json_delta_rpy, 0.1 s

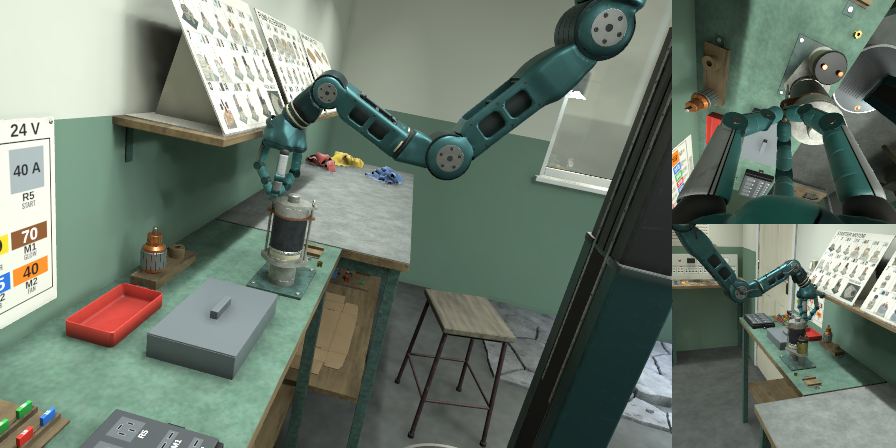R 615 112 213, 7 0 -100, -100 6 -7, 7, tips 0 -10 152, 10 6 152, -12 7 152. Base. Camera 274 985 462, 21 -93 -31, -95 -27 18

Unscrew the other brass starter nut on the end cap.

{"arm": {"rotation": {"roll": 0.1, "pitch": 0.0, "yaw": -1.5}, "grip": 0.00, "thumb": {"thumb_x": 0.0, "thumb_y": -8.1, "thumb_z": 4.0}, "index": {"index_x": 10.0, "index_y": 5.0, "index_z": 5.0}, "middle": {"middle_x": -9.1, "middle_y": 5.0, "middle_z": 6.0}}}
